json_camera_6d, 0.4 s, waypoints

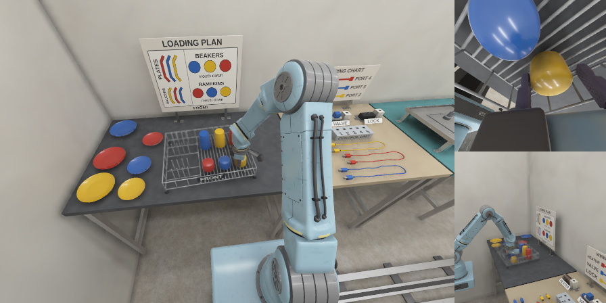R 56 54 800, 0 68 73, 24 -71 66, 67. Base. Camera 679, 0 -68 -73
{"arm": {"position": [0.056, 0.054, 0.800], "rotation": [-0.970, -0.180, 0.163, 0.242, -0.711, 0.661], "gripper": 0.067}, "base": [0.000, 0.000, 0.000]}

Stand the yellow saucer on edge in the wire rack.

{"arm": {"position": [0.055, 0.002, 0.739], "rotation": [-0.970, -0.180, 0.164, 0.243, -0.711, 0.660], "gripper": 0.067}, "base": [0.000, 0.000, 0.000]}
